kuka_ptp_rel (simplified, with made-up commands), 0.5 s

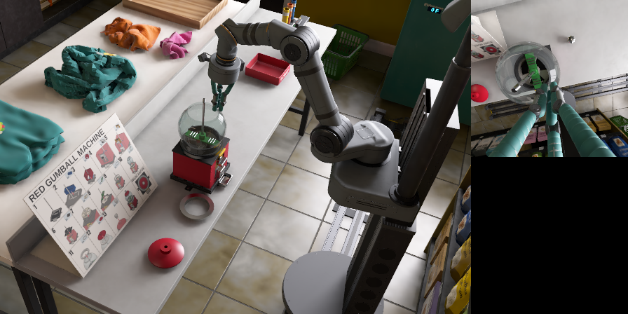R joints -36 55 25 85 -23 74 121, 578 -47 295, 9 -6 -99, 35 -93 9, 8. Torso joints 777. Base. Camera 246 1312 1362, 13 -72 -68, -96 -25 8

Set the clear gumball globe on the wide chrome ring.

PTP_REL {A1 -0.08, A2 0.01, A3 0.29, A4 0.08, A5 -0.19, A6 -0.23, A7 0.26}
GRIP(24.3)
